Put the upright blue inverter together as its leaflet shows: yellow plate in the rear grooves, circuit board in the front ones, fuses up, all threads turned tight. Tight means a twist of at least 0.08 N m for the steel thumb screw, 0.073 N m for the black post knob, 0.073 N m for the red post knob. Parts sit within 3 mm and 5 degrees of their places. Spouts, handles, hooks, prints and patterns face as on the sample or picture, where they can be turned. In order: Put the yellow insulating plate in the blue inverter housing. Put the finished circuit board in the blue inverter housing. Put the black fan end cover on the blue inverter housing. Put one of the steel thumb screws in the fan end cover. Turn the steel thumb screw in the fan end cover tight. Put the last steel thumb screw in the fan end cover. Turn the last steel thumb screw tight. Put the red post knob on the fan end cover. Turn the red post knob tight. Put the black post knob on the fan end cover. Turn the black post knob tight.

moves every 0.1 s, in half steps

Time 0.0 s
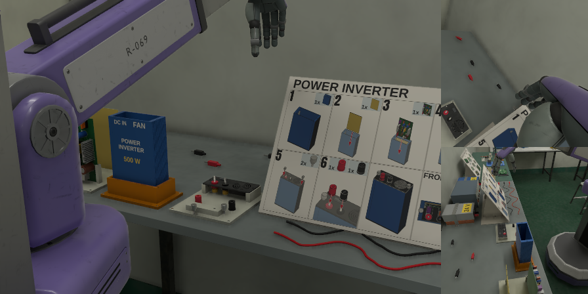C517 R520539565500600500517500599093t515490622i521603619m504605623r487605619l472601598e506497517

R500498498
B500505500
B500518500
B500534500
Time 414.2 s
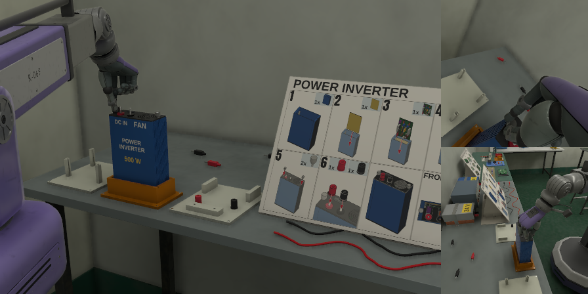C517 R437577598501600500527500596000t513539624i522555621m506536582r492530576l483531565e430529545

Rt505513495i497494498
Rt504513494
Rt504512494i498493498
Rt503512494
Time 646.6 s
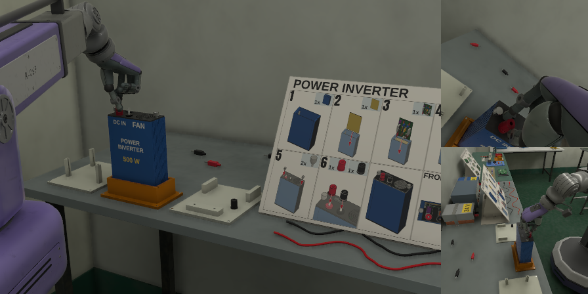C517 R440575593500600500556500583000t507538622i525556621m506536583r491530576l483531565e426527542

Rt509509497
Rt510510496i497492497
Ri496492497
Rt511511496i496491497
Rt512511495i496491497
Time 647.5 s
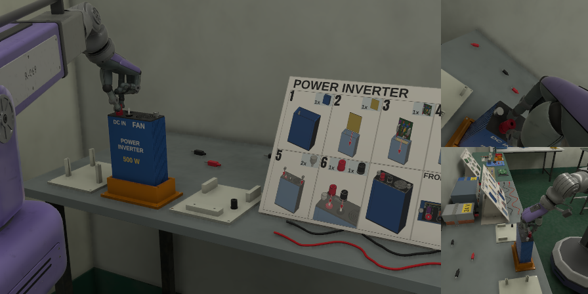C517 R440575593500600500556500583000t508536621i518558622m506535582r491530576l483531565e426527542

Rt508499499i498504500
Rt508495500i497508500
hold
Rt502497500
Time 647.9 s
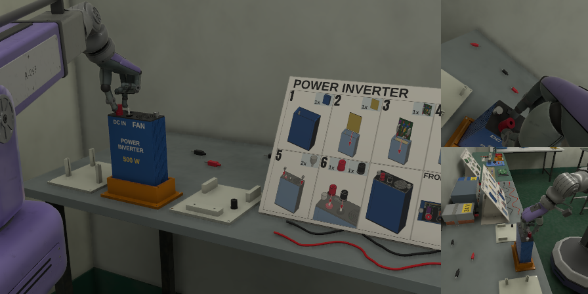C517 R440575593500600500556500583004t516531621i516566622m506535582r491530576l483531565e426527542

Rt499499500i500501500
Ri501500500
Rt501500500i500500501
Rt500500501m500501502r500501501l500500503
Rt500499501i500498500m500501503r500501502l499501505
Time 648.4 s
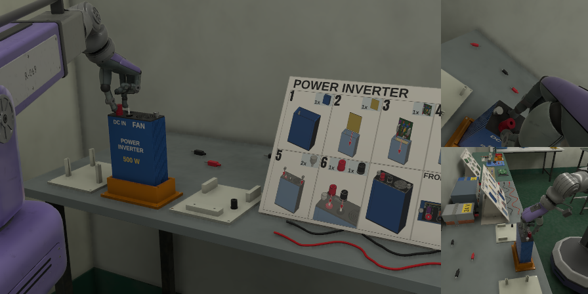C517 R440575593500600500556500583005t516530622i516566623m506535583r491530577l483531567e426527542

Ri499501500m500501504l499501505
Rt500502500i500499500
Rt500505500i500499500
Ri500497500
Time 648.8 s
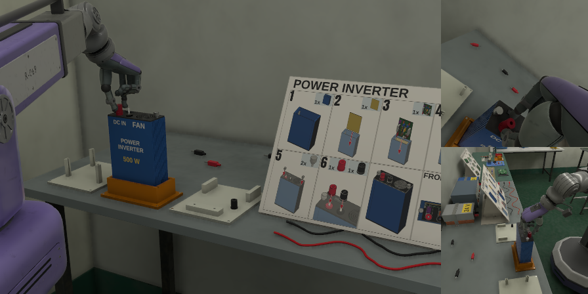C517 R440575593500600500556500583003t515533622i516565623m506536587r491531578l482532570e426527542

Rt499504500i500496499
Rt500499500i501495499
Ri500498500
Rt500503499i499504501
Rt500508498i500499500m500499497r500499497l501500498
Rt500507498i500499500m500498496r500499496l501499496
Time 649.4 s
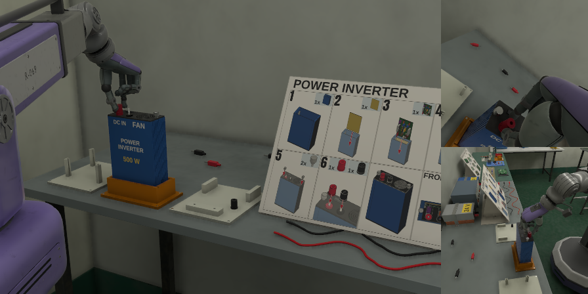C517 R440575593500600500556500583001t515534622i516564622m506536586r491531578l482532570e426527542

Rt501506498i501497500m500498496r500499496
Rt500504499i500499500m500498496r500499496l501499496
Rt501507498i501496499m500499496r500499496l501500497
Ri500495499m500499496r500499496l501500497
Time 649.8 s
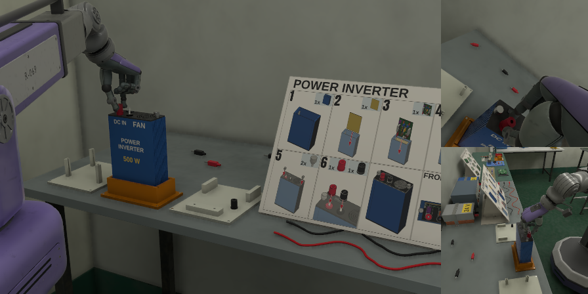C517 R440575593500600500556500583000t515536622i516563622m506533581r491530573l483531564e426527542

Rm500500497r500499496l501500498
Rm500500497r500500496l501500498
Rm500500497
Rt501507498i501494499m500500497r500500497l501500499
Rr500500497
Rt501508498m500500498r500500497l501500499
Rr500500497
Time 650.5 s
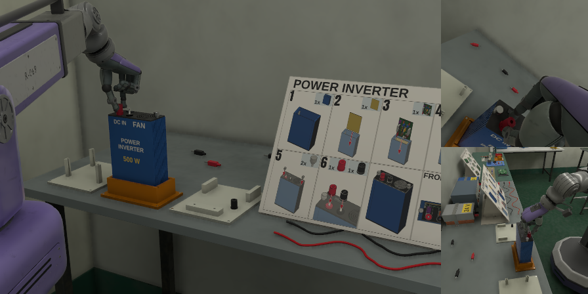C517 R440575592500600500556500583000t515536622i516562622m507533574r492529568l483531560e426527542

Rm500500498r500500497
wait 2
Rt501511496i501489497m500500501r500500501l500500501
Rt500499499i500501500m500501503r500500503l500500502
Rt500495500i501505501m500501505r500501504l500500503
Rt497496500i504504501r500501504l500501504
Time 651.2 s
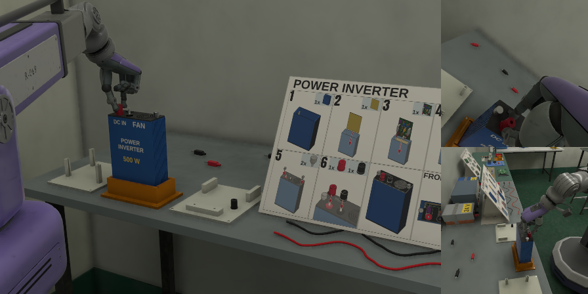C517 R440575593500600500556500583000t515533622i516564622m507534576r492529570l483531561e426527542

Rt492500500i508501501m500501504r500501504
Rt488504500i510497500l500501503
Rt490506500i509494499m500501503r499501502
Rt497508500i504493499r499501502l500500502
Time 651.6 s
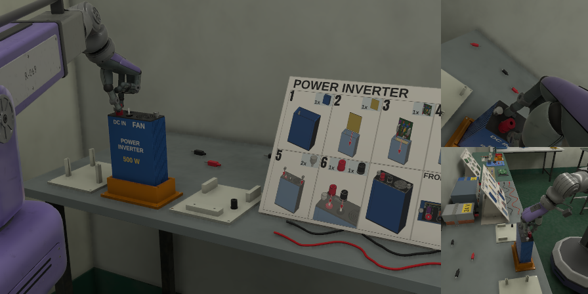C517 R440575593500600500556500583000t503535622i527563623m507535580r492530574l483532565e426527542

Rt505511499i497490498m500501502
Rt510514497i494487496
Rt512511498i495490497r500500501l500500501
Ri496493498m499499502
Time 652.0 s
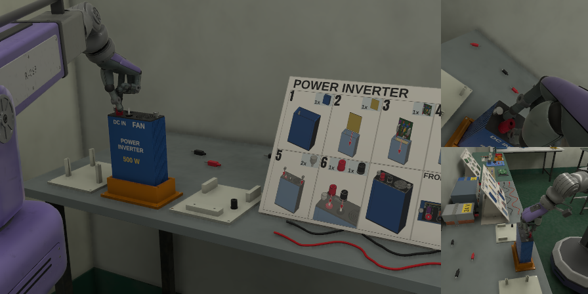C517 R440575593500600500556500583000t506539623i525557622m507537581r491531576l483532566e426527542

Rt510510497
Rt510510496i496492497r500500501
Rt511511495l500501501
Ri496491497
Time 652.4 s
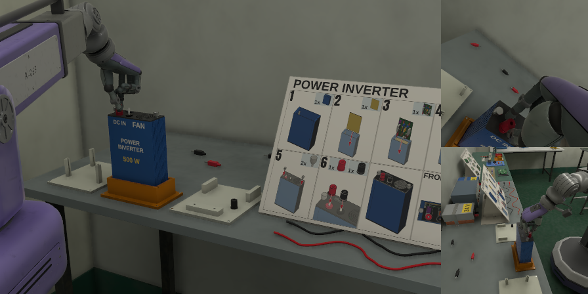C517 R440575593500600500556500583000t507538622i522558622m506536582r491531577l483532567e426527542

Rt512512495
Ri497490497
hold
Rt509498500i498503500
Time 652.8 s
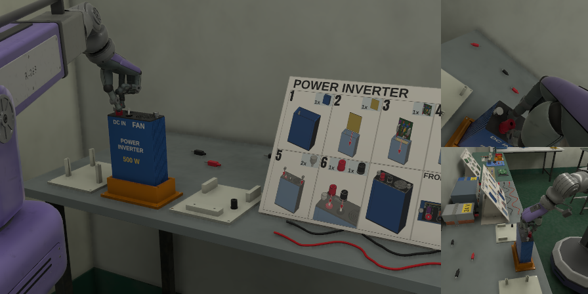C517 R440575593500600500556500583000t507537622i517558622m506536583r491531577l482533567e426527542

Rt509496500i498506501
Rt508495500i498508501
Rt501497500i500505501
Rt494500500i506502501
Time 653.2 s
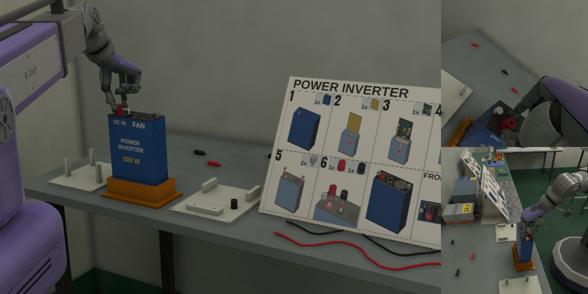C517 R440575593500600500556500583004t514532622i516566623m506536583r491531577l482533567e426527542

Rt489503500i511497500
Rt488506500i511494499
Rt493507500i506493499
Rt502509499i500492498
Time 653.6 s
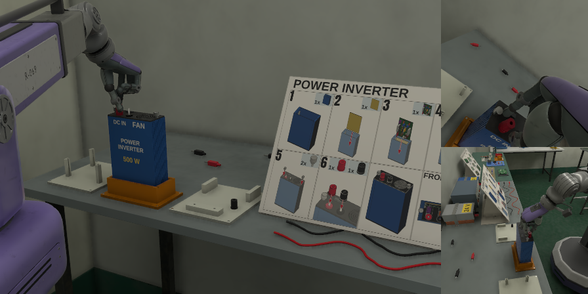C517 R440575593500600500556500583000t502536623i528561622m506536583r491531577l482533567e426527542

Rt508513498i495488497
Rt511515497i494487496
Rt510510498i496492498
Rm500499500
Rt510510497i496493498
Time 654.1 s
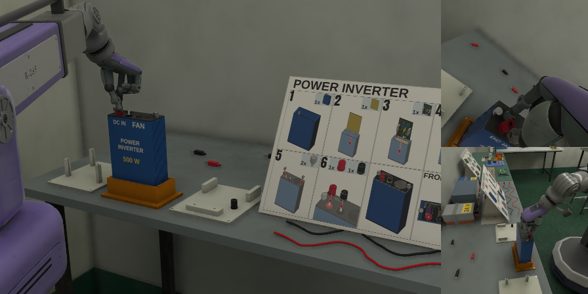C517 R440575593500600500556500583000t507538623i524557622m506537584r491531577l482533567e426527542

Rt511511496i496492498
Rt511512495i496492497
Rt512512495i496492497
Ri497491497
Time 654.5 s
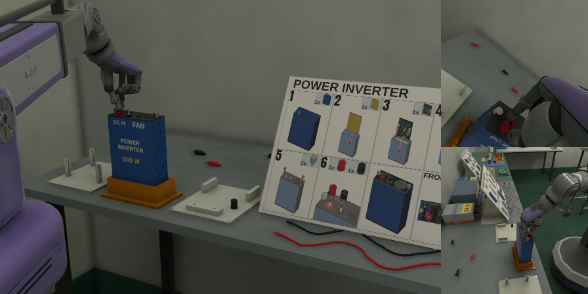C517 R440575593500600500556500583000t507538622i519558622m506537583r491531577l482533567e426527542

Rt512512495
Rt513512495
Rt510508497i500493498
Rt506499499i499502500
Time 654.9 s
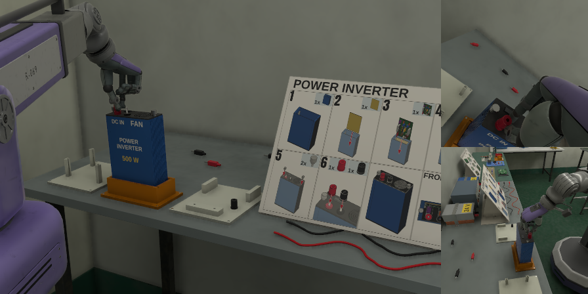C517 R440575592500600500556500583000t513539621i517557621m506537583r491531577l482533567e426527542

Rt503492501i498509501
Rt503492501i498509501
Ri499506501
Rt500498500
hold
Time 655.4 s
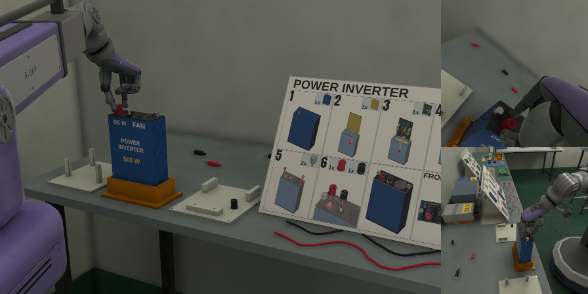C517 R440575593500600500556500583005t515531622i515567623m506536583r491531577l482533567e426527542

Rt501500500
Rt500499500m500500501l500500501
Ri500499500m500500502r500501501l500500503
Rl500500502
Rt499495500i500503500l500500502
R500498498t499495500m500500502
Rt499503500i500497500
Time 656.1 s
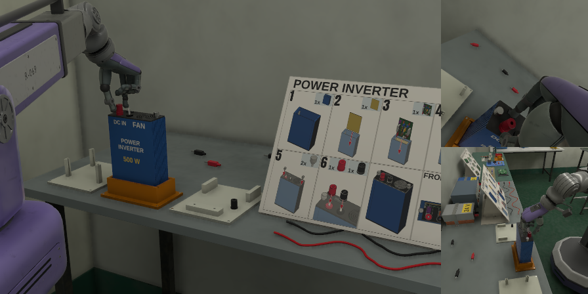C517 R440575593500600500556500583011t515527622i515568623m506536586r491532578l482532570e426527542

Rt500505500i500497500l500500501
R500498498t500505500i500497500
Rt500505500i500497500
Rt500504500i501495499
